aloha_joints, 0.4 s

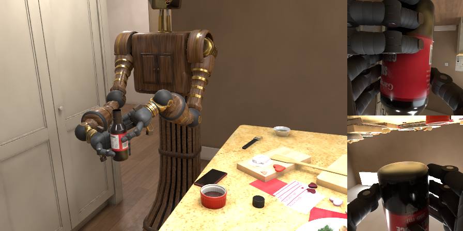R joints 44 -14 41 -104 62 -1, 737 137 150, 30 95 -9, -95 31 0, 52, tips 0 -36 144, 23 34 146, 0 34 146, -23 33 146. L joints 24 -2 100 23 -64 -112, 736 140 207, 82 -37 -43, 41 91 -1, 52, tips 0 36 145, 23 -33 146, 0 -34 147, -23 -31 146. Torso joints 852. Camera 1602 762 597, -87 -40 -29, -41 91 -3
[0.419, -0.030, 1.752, 0.402, -1.119, -1.959, 0.41, 0.000, 0.036, 0.145, 0.023, -0.033, 0.146, 0.000, -0.034, 0.147, -0.023, -0.031, 0.146, 0.765, -0.242, 0.724, -1.812, 1.076, -0.025, 0.41, 0.000, -0.036, 0.144, 0.023, 0.034, 0.146, 0.000, 0.034, 0.146, -0.023, 0.033, 0.146, 0.852]

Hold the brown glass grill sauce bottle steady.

[0.416, -0.029, 1.756, 0.400, -1.117, -1.959, 0.29, 0.000, 0.024, 0.143, 0.023, -0.026, 0.145, 0.000, -0.027, 0.146, -0.023, -0.025, 0.145, 0.761, -0.243, 0.733, -1.816, 1.077, -0.021, 0.29, 0.000, -0.011, 0.137, 0.023, 0.020, 0.144, 0.000, 0.019, 0.144, -0.023, 0.020, 0.144, 0.852]
